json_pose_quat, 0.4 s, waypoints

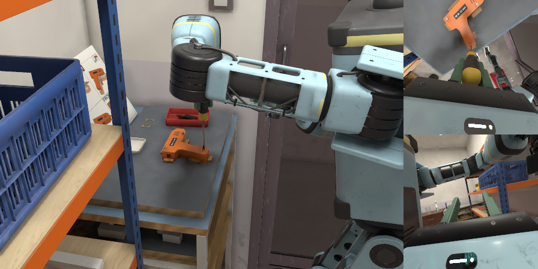R 275 34 1119, 10 90 42, 99 -11 1, 52. L 452 30 1074, -2 0 -100, -59 -81 1, 29. Base. Camera 15 989 1571, 36 -79 -49, -91 -42 0
{"right": {"position": [0.275, 0.034, 1.119], "rotation": [0.558, -0.400, -0.363, -0.630], "gripper": 0.052}, "left": {"position": [0.452, 0.030, 1.074], "rotation": [0.004, 0.950, -0.312, -0.011], "gripper": 0.029}, "base": [0.000, 0.000, 0.000]}

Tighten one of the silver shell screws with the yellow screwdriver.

{"right": {"position": [0.276, 0.034, 1.119]}, "left": {"position": [0.453, 0.031, 1.069], "rotation": [0.000, 0.944, -0.330, -0.013], "gripper": 0.000}}
